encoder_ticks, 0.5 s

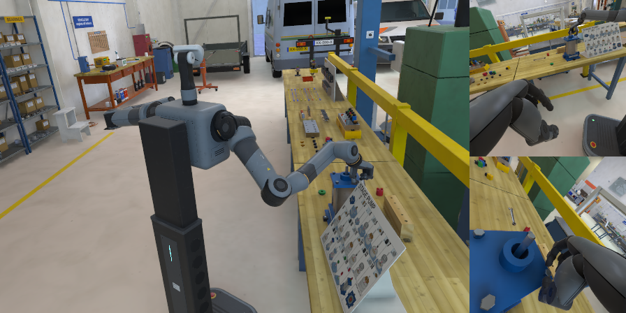R joints -20 47 25 111 43 -63 14, 441 -584 223, 5 -3 -100, 94 -32 6, 9, tips 18 28 107, 26 64 109, 6 44 75, -13 40 66. L joints -39 76 34 118 124 -77 -37, 333 382 283, -33 -27 -91, -65 76 0, 15, tips 17 -24 124, 25 -69 125, 6 -44 75, -13 -40 67. Torso joints 803. Base. Camera -906 -1046 933, 70 60 -38, 63 -77 -7
1818,2584,2327,3306,2535,1331,2209,9,18,28,107,26,64,109,6,44,75,-13,40,66,1605,2917,2439,3388,3458,1170,1631,15,17,-24,124,25,-69,125,6,-44,75,-13,-40,67,803,0,0,2048

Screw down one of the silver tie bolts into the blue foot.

1837,2671,2369,3189,2906,1325,1752,2,17,31,107,25,58,108,6,44,75,-13,40,66,1605,2917,2440,3388,3458,1170,1631,16,17,-24,124,25,-69,125,6,-43,75,-13,-40,67,803,0,0,2048
